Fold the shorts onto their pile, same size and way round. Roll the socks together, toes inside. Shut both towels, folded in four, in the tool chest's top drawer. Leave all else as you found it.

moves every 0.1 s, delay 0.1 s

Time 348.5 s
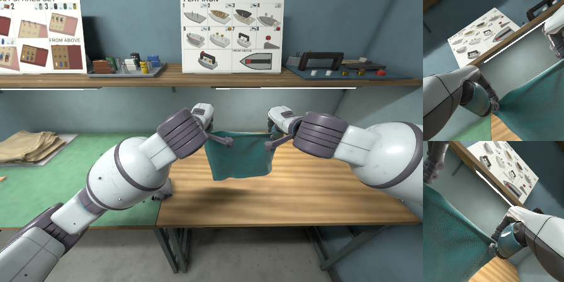C538 R552586371512586550493451587002t521543654i525566655m505564656e651567269 L491584371505585552491553415000t521453654i529432656m505434655e392614294 E500537

R497516519506499502500 L497507519506500499500
R497519519505499501500 L497509519505500499500
R497519519505500501500e494511505 L498509519505500499500
R497519518505500501500 L498509519505500500500
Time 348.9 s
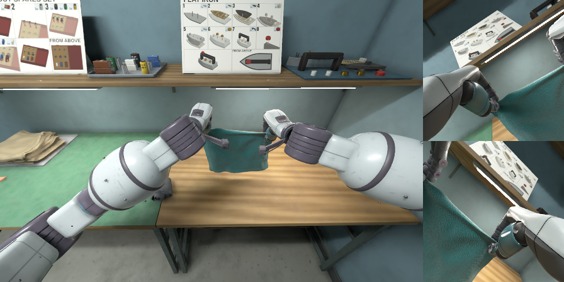C538 R551593381509582557493443582002t521543654i525566655m505564656e648573271 L490588381506580560492560420000t521453654i529432656m505434655e389615291 E500537

R497518516505500500500 L497509516505500500500
R498517505502500500500 L498511506502500500500
R500515495499500500500 L499513495499500500500
R501512489497500500500 L500512489497500500500
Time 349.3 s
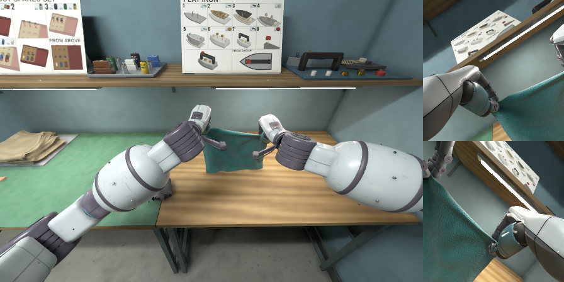C538 R550600386509579561493440580002t521543654i525566655m505564656e646577272 L489591386506577563492563423000t521453654i529432656m505433655e389617289 E500537

R500513487496500500500 L500513487496500500500e495503495
R500517484496500500500 L500517485496500500500e494503493
R500520482495500500500 L500520482495500501500e495506491
R500520480495500499500 L500520480495500501500
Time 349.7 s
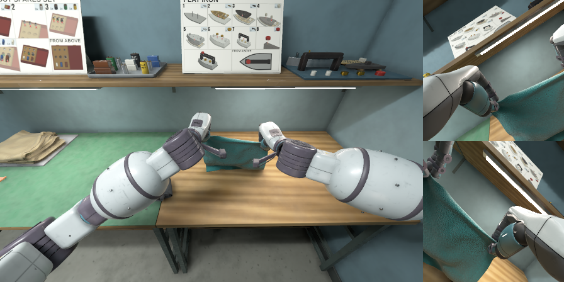C538 R550606380509582556493444583002t521543654i525566655m505564656e647578269 L489598380506580559492559420000t521453654i529432656m505434655e387619286 E500537

R500520479495500499500 L500519479495500501500
R500521479495500500500e505499492 L500520479494500501500
R501520479495500500500 L500520480494500501500
R500520480494500499500 L500521480495500501500
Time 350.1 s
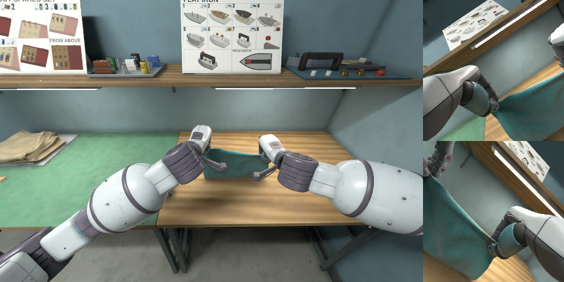C538 R550617370510586550493451587002t521543654i525566655m505563656e650579265 L489608370505585552491552415000t521453654i529432656m505434655e386624281 E500537

R500521479494500499500 L500521479495500501500
R500520480495500500500 L499520480495500501500e496506491
R500519481495500500500 L500519481495500500500e495505492
R500519481495500499500 L500519481495500500500
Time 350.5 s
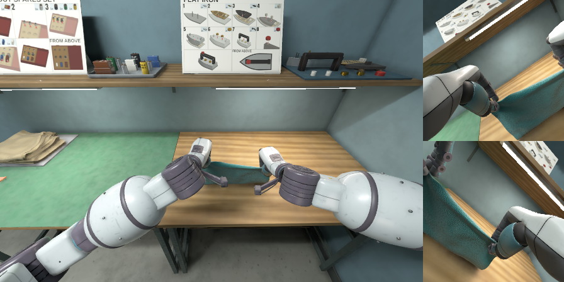C538 R550625362510589544492457590002t521542654i525566655m505563656e651580263 L489616362505588546491547412000t521454654i529432656m505434655e385626277 E500537

R500519481495500499500 L500520481495500501500
R500520481495500500500 L500520481495500501500
R500520481495500500500e502500495 L500520481495500501500
R500520481495500500500 L500520482495500501500
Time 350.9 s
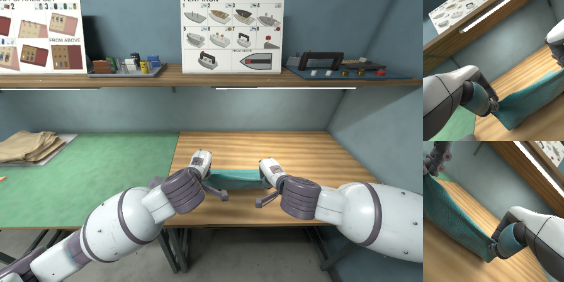C538 R550633353511592537492464593002t521542654i525566655m505563655e651582260 L489624353504592540491540409000t521454654i529432655m505434655e383629272 E500537

R500518482495500500500 L500519482495500501500
R501516483496500499500 L500518482495500501500
R501512486497500499500 L500516483496500500500e496504491
R500511488497500500500 L500516483497500500500e495503490
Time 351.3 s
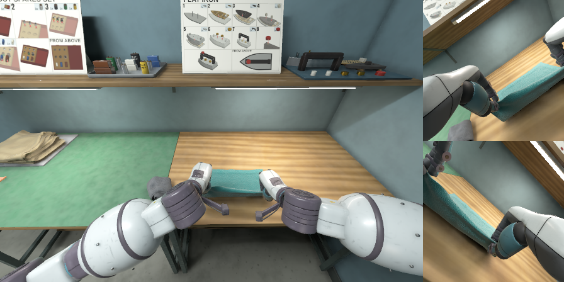C538 R550641345512594531492470595002t521542654i525566655m505563655e652583257 L489633345503594533490534406000t521454654i529432655m505434655e383632267 E500537

R499510489496500500500 L499516484497500501500e497504490
R500510488496500500500 L500516484497500501500e498505489
R500510488497500500500 L500517483497500500500e498505489
R500508491497500500500 L500517481497500500500e497505487
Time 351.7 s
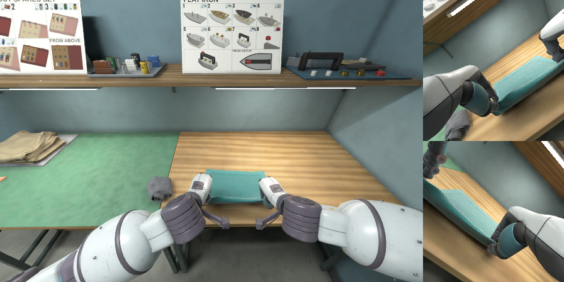C538 R550646340512596526492475596002t521542654i525566655m505563655e652584256 L489640337503596529490529405000t521454654i529432655m505434655e381634262 E500537

R500505494497500500500 L500519479497500500500e497506485
R500503496498500499500 L500519479497500501500e497506484
R500503496498500499500 L500519479e497505485
R500501497 L500511487
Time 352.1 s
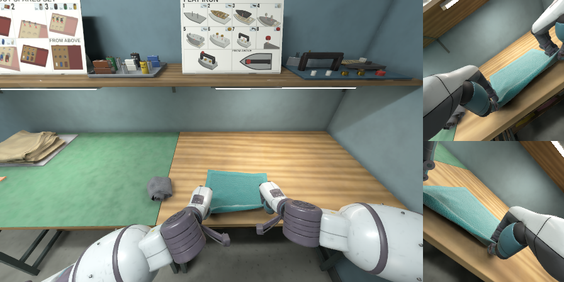C538 R550649336512597523491478597002t521542654i525565655m505563655e652584256 L489649327502597525490525404000t521454654i529433655m505434655e380637254 E500537

L499504496499500500500
R501500500
hold
Rt503529490i504481493 L500500500t503474490i500518493
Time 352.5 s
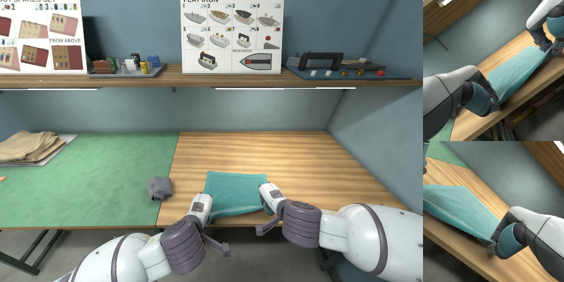C538 R550649336513597522491479597002t521542654i525565655m505563655e652584256 L489651325503597524490524404000t521454654i529433655m505434655e379637253 E500537

Rt502518494i504490496m501499498 Lt502485494i500509496m501501498
Rt500498498i503512501m500515500 Lt500505498i501487500m500488499
Rt498484499i500523499m500524501 Lt499520500i500482500m500482500
Rt497480500i500522500m500520500 Lt499523500i500477499m500477500
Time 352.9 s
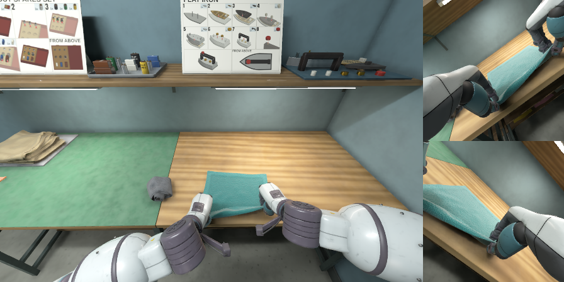C538 R550649336513597522491479597003t524543654i530567656m506566655e652584256 L489651325502597524490524403003t522454653i530431655m506431654e379637253 E500537

Rt499483500i500517499m500515499 Lm500484500
Rt500494500m500508499 Lt500507500i500493500m500492500
Li500498500
hold
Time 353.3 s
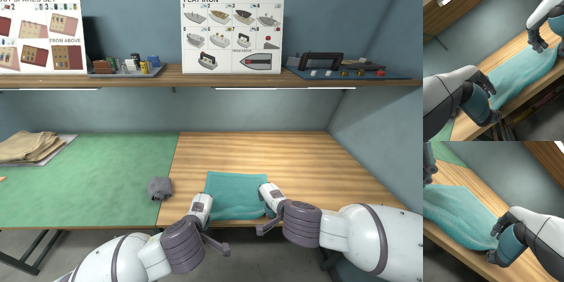C538 R550649336513597522491479597045t521525653i530590655m506589654e653584256 L489651325502597524490524403046t521476653i530409654m506409654e379637253 E500537

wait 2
R500499500 L500499500
hold
R500499500
Ri500499500 L500499500
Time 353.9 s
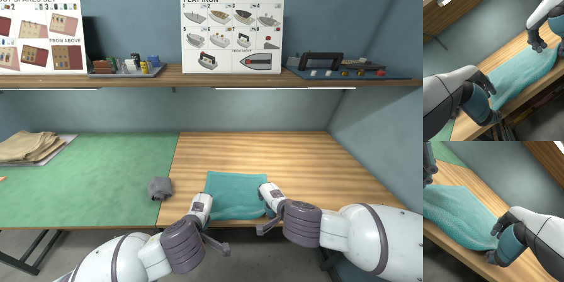C538 R550649336513597522491479597046t521525653i530591655m506591654e653584256 L489651325502597524490524403046t521475653i530409654m506409655e379637253 E500537

R500499500
hold
hold
R500498500 L500498500
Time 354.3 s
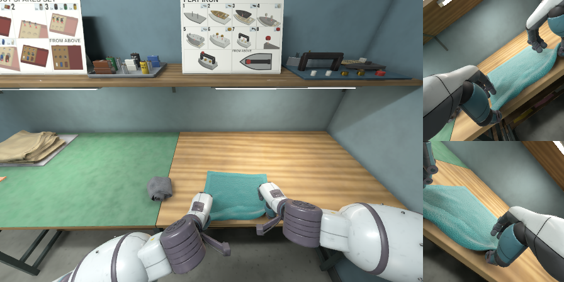C538 R550648336513597522491479597045t521525653i530590655m506591654e653584256 L489650325502597524490524403046t521475653i530409654m506409655e379637253 E500537

R500490500 L500490500
R500483500 L500482500
R500479500 L500479500
R500480500 L500481500
